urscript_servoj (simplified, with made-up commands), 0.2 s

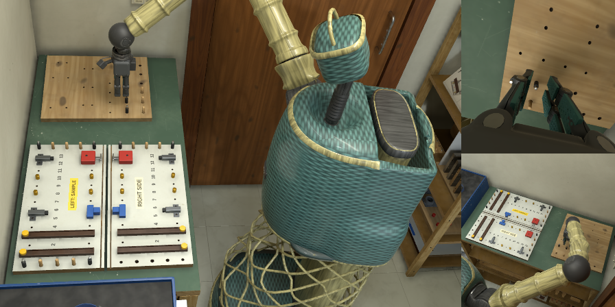R joints 145 40 16 106 -53 -55 18, 708 -387 88, 0 0 -100, 16 -99 0, 30. Torso joints 579. Base. Camera 479 1202 1472, -9 -69 -72, -99 -1 14
servoj([2.5225, 0.6947, 0.2749, 1.8498, -0.9319, -0.9583, 0.3170])
rq_move(187)
set_torso([0.579])
set_base([0.000, 0.000, 0.0000])

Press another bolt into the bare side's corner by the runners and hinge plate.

servoj([2.5115, 0.6914, 0.2682, 1.8475, -0.9402, -0.9448, 0.3174])
set_base([0.000, 0.000, -0.0003])
